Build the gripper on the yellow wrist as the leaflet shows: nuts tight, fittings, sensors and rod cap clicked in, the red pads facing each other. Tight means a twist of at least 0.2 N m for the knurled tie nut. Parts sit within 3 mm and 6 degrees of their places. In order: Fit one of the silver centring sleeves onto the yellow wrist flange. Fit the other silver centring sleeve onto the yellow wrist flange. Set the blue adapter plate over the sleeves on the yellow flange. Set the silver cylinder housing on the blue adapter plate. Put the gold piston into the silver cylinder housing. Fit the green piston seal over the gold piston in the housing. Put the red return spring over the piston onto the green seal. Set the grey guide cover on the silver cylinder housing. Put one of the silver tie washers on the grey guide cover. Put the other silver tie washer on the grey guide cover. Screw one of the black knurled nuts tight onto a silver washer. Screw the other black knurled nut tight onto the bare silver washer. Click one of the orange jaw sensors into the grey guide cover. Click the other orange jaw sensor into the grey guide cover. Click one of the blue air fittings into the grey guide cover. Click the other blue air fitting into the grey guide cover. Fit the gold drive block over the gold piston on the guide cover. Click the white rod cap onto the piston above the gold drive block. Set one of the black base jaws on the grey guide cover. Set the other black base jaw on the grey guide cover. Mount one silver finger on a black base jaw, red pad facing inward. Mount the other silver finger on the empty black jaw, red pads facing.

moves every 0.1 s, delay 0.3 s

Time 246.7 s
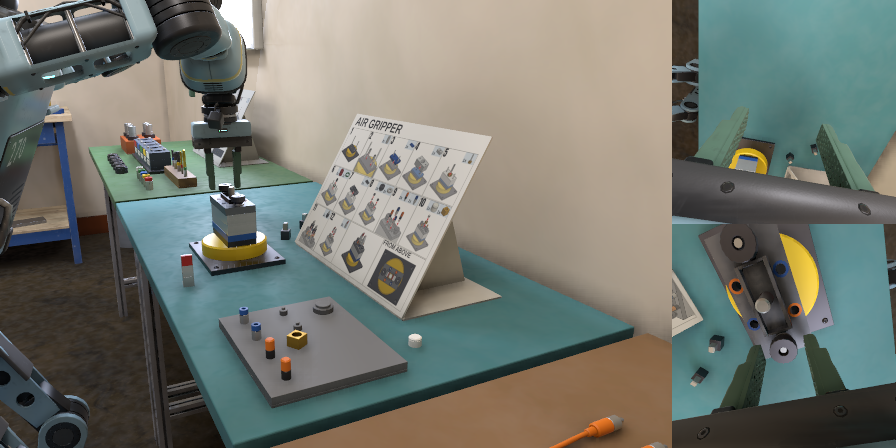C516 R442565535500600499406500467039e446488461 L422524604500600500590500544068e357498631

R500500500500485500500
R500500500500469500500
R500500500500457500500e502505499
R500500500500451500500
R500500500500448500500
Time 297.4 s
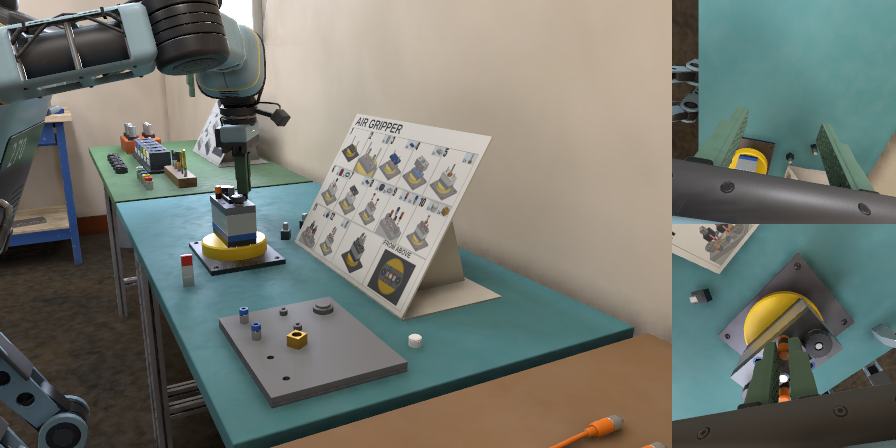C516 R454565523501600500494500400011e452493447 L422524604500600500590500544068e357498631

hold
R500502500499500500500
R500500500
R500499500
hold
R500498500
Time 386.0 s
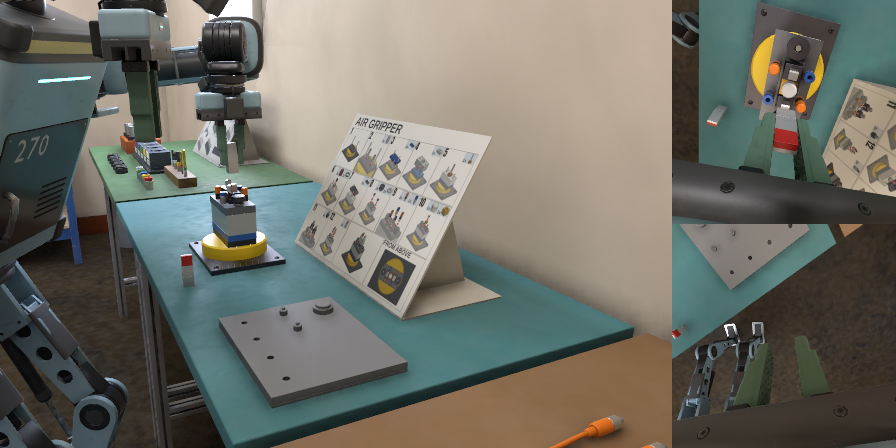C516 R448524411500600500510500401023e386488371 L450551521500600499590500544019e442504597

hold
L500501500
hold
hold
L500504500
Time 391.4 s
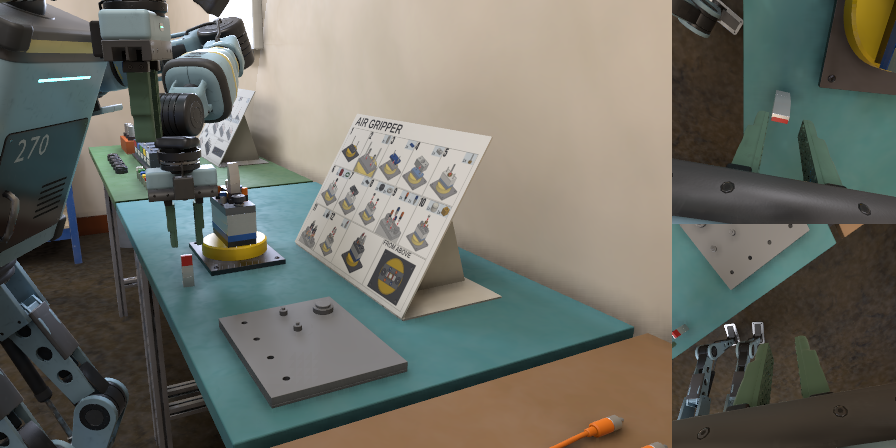C516 R449524411500600500510500401023e385488371 L436579487500600500594500533031e444496558

L500522500
L500514500
L500506500
L500502500
hold
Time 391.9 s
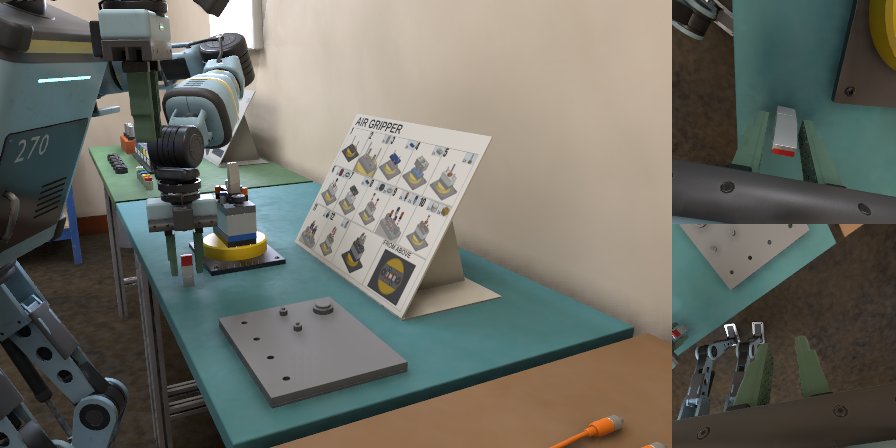C516 R449524411500600500510500401023e386488371 L435592486500600500595500532031e444504555

hold
L500500500500500500470
hold
hold
hold
hold
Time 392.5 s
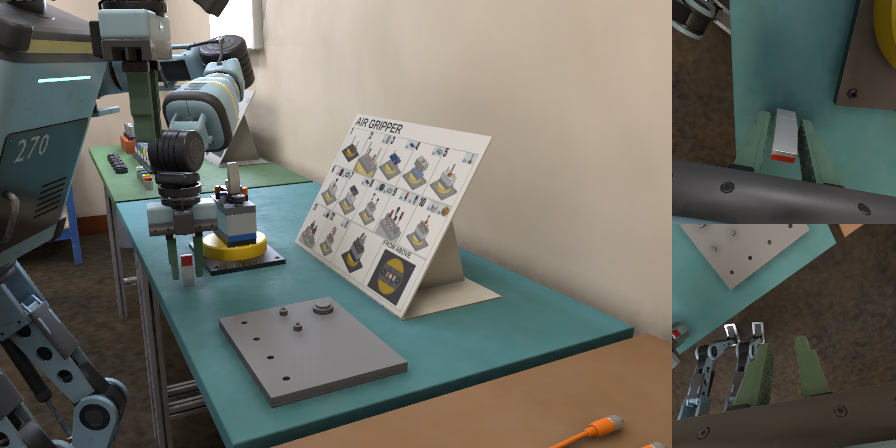C516 R449524411500600500510500401023e385488371 L435593486500600500595500532019e444505555

hold
L500498500
L500491500
L500482501
L501471504500499500500
L502461508500498500500
L504456515500498500500e498470520
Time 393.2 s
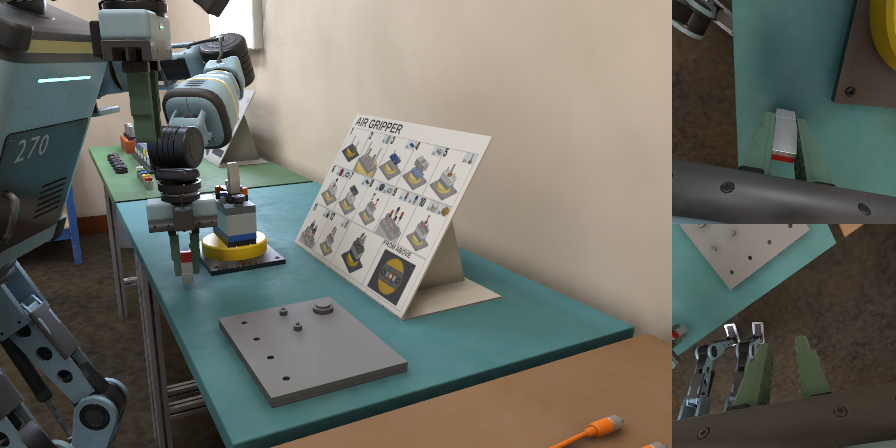C516 R449524411500600500510500401023e385488371 L435589487500600500595500532019e444503556

L506456523500498500500
L508459530500497500500
L509463534501497501500
L510464537501497501500
L510465537500497500500
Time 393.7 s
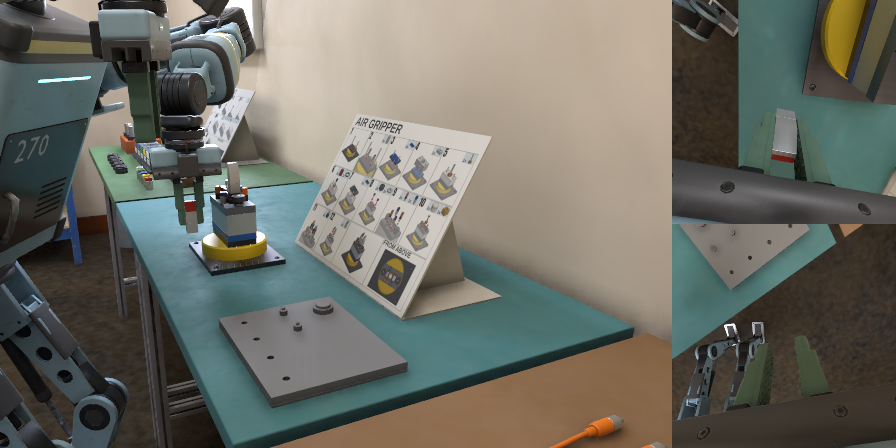C516 R448524411500600500510500401023e386488371 L437569495501600499594500535019e444491565

L510465537500497500500
L510465537501497500500e485483537
L510464537501498500500e483485538
L509470536501498500500e483489534
L508493529501498501500
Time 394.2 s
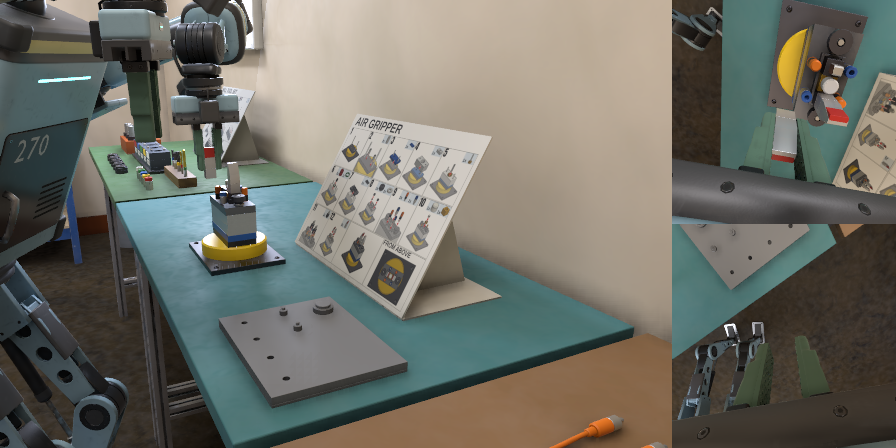C516 R449524411500600500510500401023e385488371 L442549515500600499591500541019e439481588

L506514519
L503522509500499500500
L501518503
L500510500
hold
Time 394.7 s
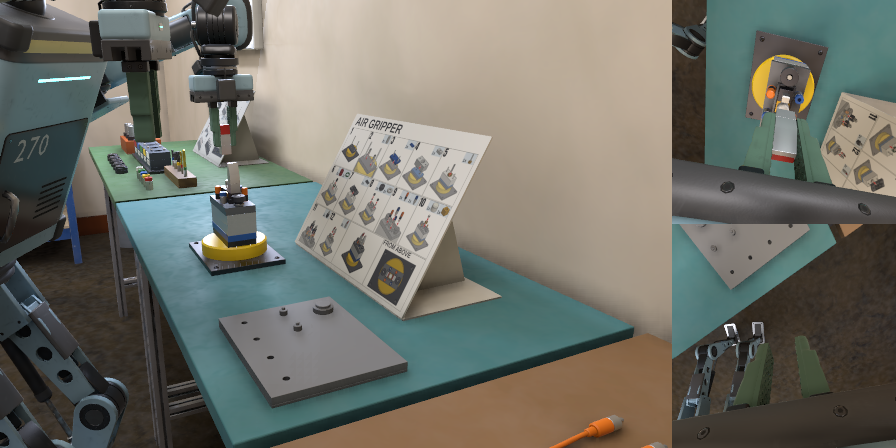C516 R448524412500600500510500401023e385488371 L446544530500600500590500543019e432478604

hold
hold
L500508499
L500516499
L500517499
L501514499
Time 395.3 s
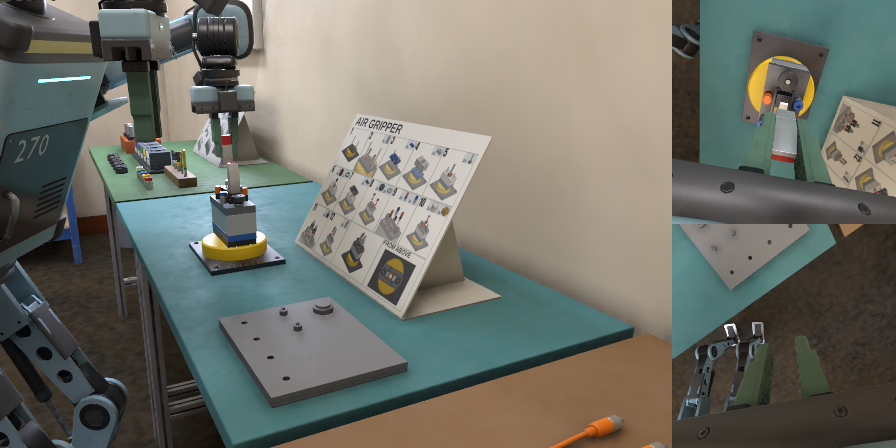C516 R449524411500600500510500401023e385488371 L446548530500600500590500544019e433481605

L500511500
L500507500
L500503500
L500501500
hold
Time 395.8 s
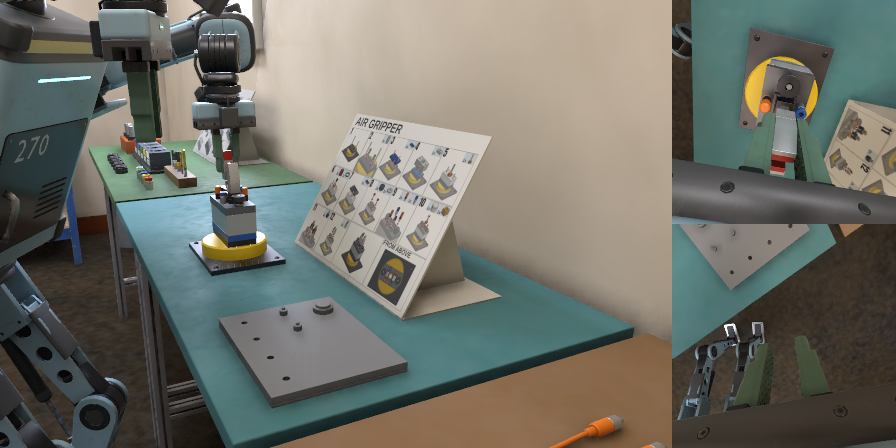C516 R449524411500600500510500401023e386488371 L446555530500600500590500544019e435485604

hold
L500504500
L500507500
L500508500
L500506500
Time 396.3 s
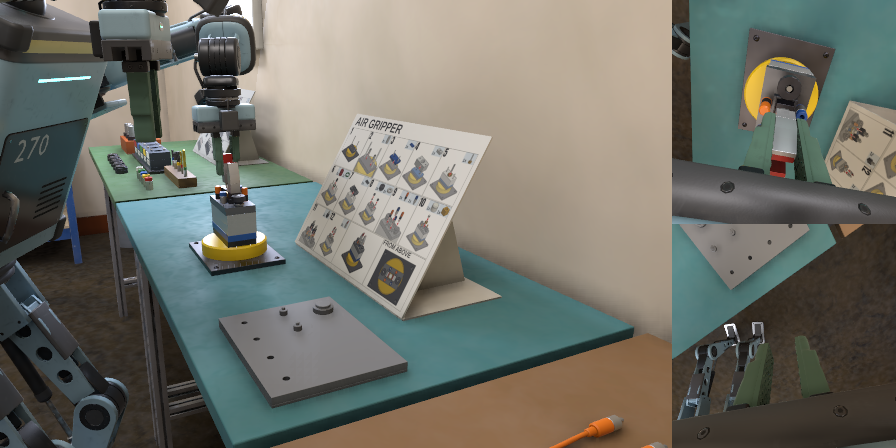C516 R449524411500600500510500401023e386488371 L446557530500600500590500544019e435485604

L500503500
hold
hold
L500500500500500500540
L500500500500500500540
L500500500500500500540
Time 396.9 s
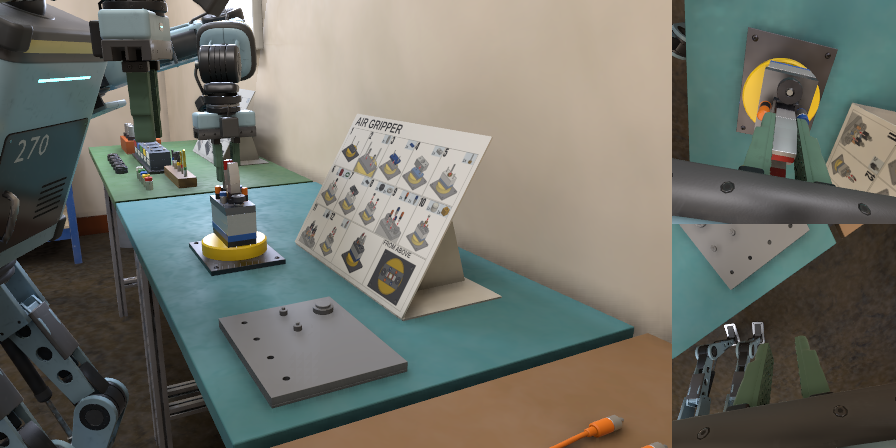C516 R448524411500600500510500401023e385488371 L446560530500600500590500544019e436487604

L500500500500500500526
hold
hold
hold
hold
